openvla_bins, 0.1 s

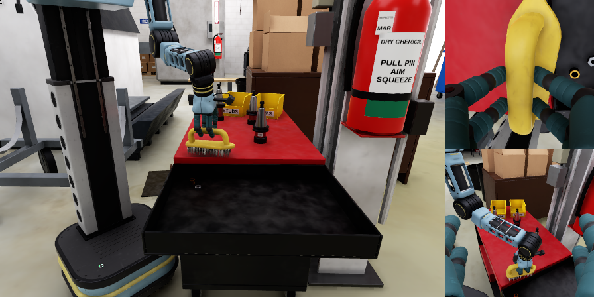R -208 -383 513, 48 -13 87, 88 11 -47, 112, tips 19 -66 131, 19 66 131, -19 66 131, -19 -66 131. L -48 -58 879, 6 79 61, -20 61 -77, 18, tips 19 17 131, 19 -18 131, -19 -18 131, -19 18 131. Camera 1022, 0 -94 -35

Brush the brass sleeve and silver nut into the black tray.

128 128 128 128 128 128 255 128 128 128 128 128 128 128 128 128 128 128 128 128 127 138 128 128 128 9 128 128 128 128 128 128 128 128 128 128 128 128
